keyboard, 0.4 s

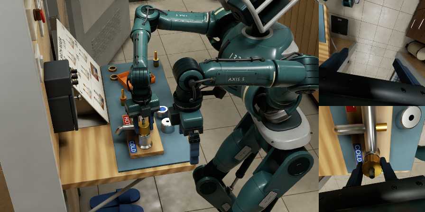R -99 1157 1448, 0 100 -1, 94 0 34, 41. L 39 867 1015, 0 100 0, 19 0 -98, 110. Base. Camera 1263, -2 59 81, 100 4 0

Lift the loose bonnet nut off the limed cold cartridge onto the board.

R> r5 q8 x10
